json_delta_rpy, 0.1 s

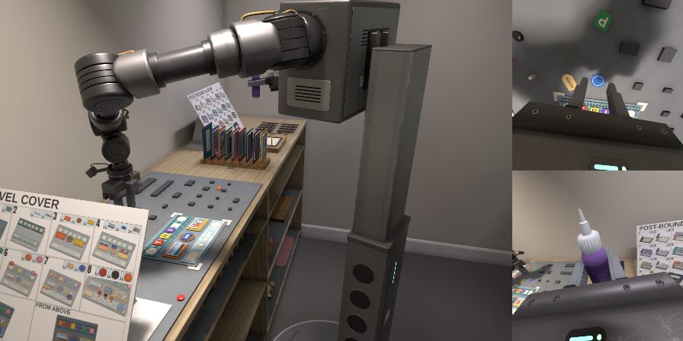R 555 -279 1215, 81 57 -14, 57 -82 0, 32. L 487 422 934, -1 0 -100, 27 -96 0, 35. Base. Camera -383 982 1467, 54 -75 -38, -81 -59 0

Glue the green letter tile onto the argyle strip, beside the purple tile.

{"right": {"grip": 0.00}, "left": {"position": {"x": 11.6, "y": 4.8, "z": -0.4}, "rotation": {"roll": 0.1, "pitch": 0.2, "yaw": 8.6}}}
